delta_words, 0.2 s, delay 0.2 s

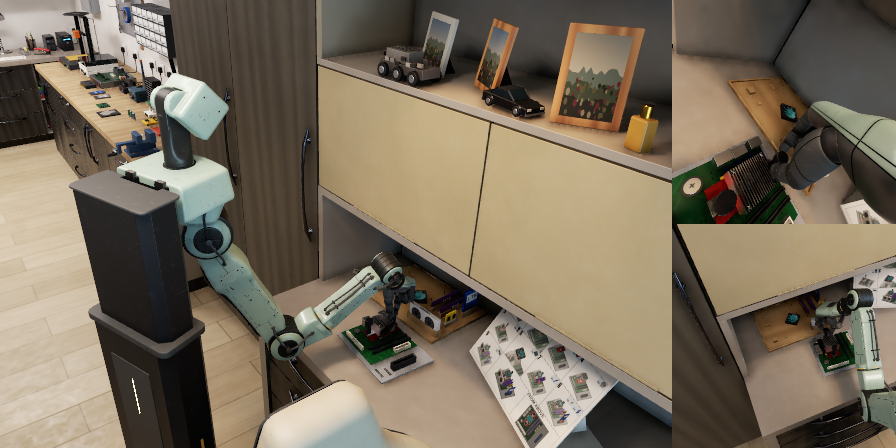R 189 1058 1410, 0 100 0, 50 0 87, 11, tips 21 35 149, 21 76 151, 8 54 85, -14 50 75. Base. Camera 1148, 0 47 88, 100 -1 0

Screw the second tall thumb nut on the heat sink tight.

R right 0 tipaway 0 close 9t482507500i517493500m500500500r500500500 B500500500
